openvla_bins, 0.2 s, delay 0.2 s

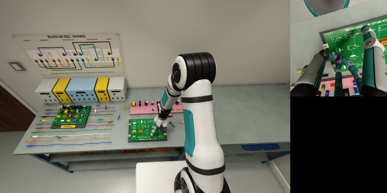R 114 231 938, 0 65 76, -42 -68 59, 11, tips 0 -14 146, 91 -30 145, 8 10 146, -8 11 146, -95 -31 142. Base. Camera 921, 0 -66 -75

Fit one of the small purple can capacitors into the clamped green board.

128 130 130 128 128 128 0 128 128 128 127 128 128 128 128 128 128 128 128 128 128 128 128 128 128
